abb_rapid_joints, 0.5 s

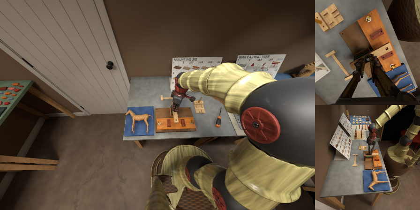R joints -8 -12 31 115 0 46 -56, 422 58 144, 0 -1 -100, -91 42 0, 16. Torso joints 179. Base. Head 0 58. Camera 42 192 805, 52 0 -85, 0 -100 0
MoveAbsJ [-8.5,-11.8,30.7,114.7,-0.3,46.4,-56.2], vmax, fine, tool0;
g_MoveTo 16.0;
Set_torso [179.0];
Set_base [0.0,0.0,0.0];
Set_head [-0.2,58.4];

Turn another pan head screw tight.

MoveAbsJ [-8.7,-11.7,30.9,114.9,-0.4,46.0,-116.8], vmax, fine, tool0;
Set_base [0.0,0.1,0.0];
